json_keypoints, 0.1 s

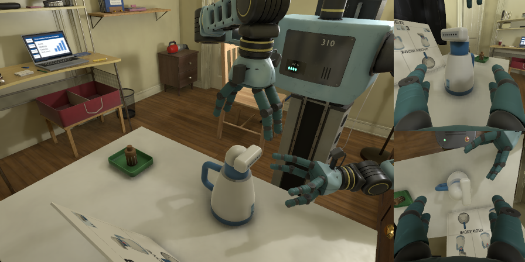R 497 30 286, 1 0 -100, 2 100 0, 112, tips 18 -66 131, 19 66 131, -19 67 131, -19 -66 131. L 413 110 114, 71 -71 -1, -71 -71 0, 112, tips 19 66 131, 19 -66 131, -19 -66 131, -19 67 131. Base. Camera 882 264 522, -61 -60 -52, -71 71 1
{"right": {"points": [496.7, 30.1, 405.7, 496.2, -36.0, 285.9, 498.8, 95.6, 285.6], "thumb": [18.3, -66.3, 130.9], "index": [18.6, 66.4, 131.1], "middle": [-18.6, 66.5, 130.8], "ring": [-18.6, -66.1, 130.7]}, "left": {"points": [328.1, 194.4, 115.2, 366.5, 63.0, 114.1, 459.6, 156.1, 114.5], "thumb": [18.8, 66.3, 131.2], "index": [18.6, -66.1, 131.2], "middle": [-18.6, -66.4, 131.1], "ring": [-18.6, 66.9, 130.6]}, "base": [0.0, 0.0, 0.000]}

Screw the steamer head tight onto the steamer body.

{"right": {"points": [496.5, 29.9, 405.7, 496.0, -36.2, 285.8, 498.6, 95.5, 285.5], "thumb": [18.3, -66.2, 131.0], "index": [18.6, 66.4, 130.6], "middle": [-18.6, 66.4, 130.9], "ring": [-18.6, -66.7, 130.1]}, "left": {"points": [325.4, 197.9, 115.6, 363.7, 66.5, 115.2, 456.8, 159.6, 115.8], "thumb": [18.8, 66.4, 130.6], "index": [18.6, -66.0, 131.3], "middle": [-18.6, -67.0, 131.1], "ring": [-18.6, 66.6, 130.8]}, "base": [-0.1, 0.1, 0.000]}
